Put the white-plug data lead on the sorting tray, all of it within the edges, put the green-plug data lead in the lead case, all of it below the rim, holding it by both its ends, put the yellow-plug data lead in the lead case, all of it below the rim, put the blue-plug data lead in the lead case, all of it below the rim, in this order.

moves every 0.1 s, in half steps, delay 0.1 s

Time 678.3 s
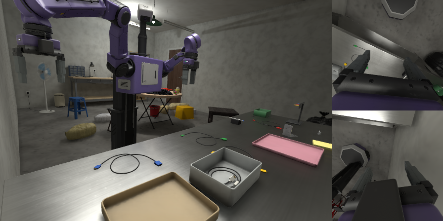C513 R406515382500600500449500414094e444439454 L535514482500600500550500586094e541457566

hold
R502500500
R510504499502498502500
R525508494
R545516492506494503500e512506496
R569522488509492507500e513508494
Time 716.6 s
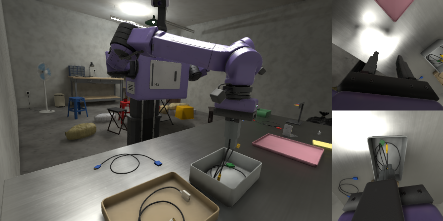C513 R550552351503600497578496437003e474483389 L577528423500600500471500404051e606460501

R508578469
R505572475
R503564481498500500512
R502546488
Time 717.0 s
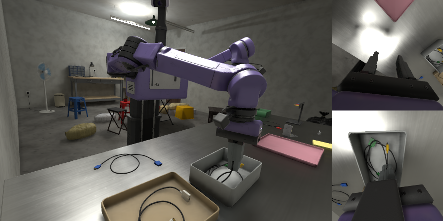C513 R551562347504600497578495437003e479491390 L577528423500600500471500404051e606460501

R501528494
hold
hold
hold
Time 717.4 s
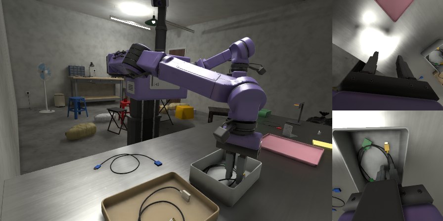C513 R551567346503600497578495438015e480493391 L577528423500600500471500404051e606460501

hold
hold
hold
hold
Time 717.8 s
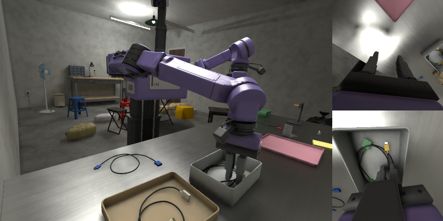C513 R551567346503600496578495438015e480493391 L577528423500600500471500404051e606460501

R500480500
R500456500
R498420500e485460496
R492394503500502500503e475448493
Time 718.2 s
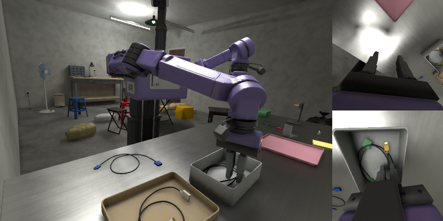C513 R551562345503600496578495438015e479490391 L577528423500600500471500404051e606460501

R468392515502510500500
R437408525502520500503
R405444540502532500500
R380478549504538499503
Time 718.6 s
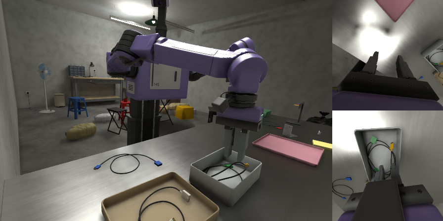C513 R546548347504600496574495433021e468479387 L577528424500600500471500404051e606460501

R369502557504542501500e356450484
R363514560506544501503e357464492
R363518560506546501500e363474501
R363520560506546503503e366480511
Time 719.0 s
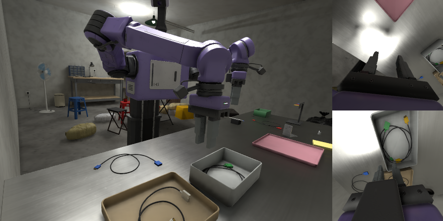C513 R526547355503600496558495418027e445471385 L577528423500600500471500404051e606460501

R363522560506546503500
R363520560506544503503
R363520560505544503500
R363520560505544503503e366518539
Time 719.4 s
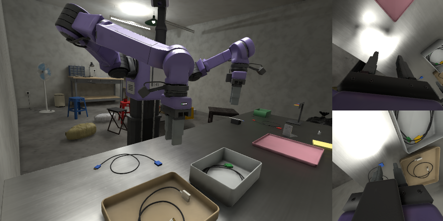C513 R502550364502600498534497406033e425470388 L577528423500600500471500404051e606461501

R365520559505544503500
R371520558505542503500
R390518550504536501500
R415514540502530502500
